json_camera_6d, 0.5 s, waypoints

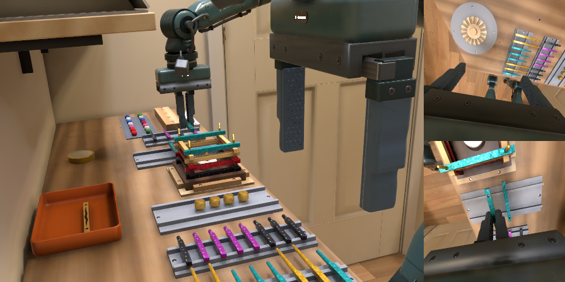R -56 -42 918, 6 95 32, -95 14 -26, 7. L 89 14 319, 5 95 32, -28 -29 91, 110. Base. Camera 322, -6 -95 -32
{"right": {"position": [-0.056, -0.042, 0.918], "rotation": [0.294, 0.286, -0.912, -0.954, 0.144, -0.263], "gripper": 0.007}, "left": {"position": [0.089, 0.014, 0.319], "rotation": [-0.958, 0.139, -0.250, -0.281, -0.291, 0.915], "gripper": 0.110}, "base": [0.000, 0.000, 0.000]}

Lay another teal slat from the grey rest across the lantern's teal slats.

{"right": {"position": [-0.009, -0.071, 0.836], "rotation": [0.293, 0.287, -0.912, -0.954, 0.147, -0.260], "gripper": 0.000}, "left": {"position": [0.089, 0.014, 0.319], "rotation": [-0.958, 0.139, -0.250, -0.281, -0.291, 0.915], "gripper": 0.110}, "base": [0.000, 0.000, 0.000]}
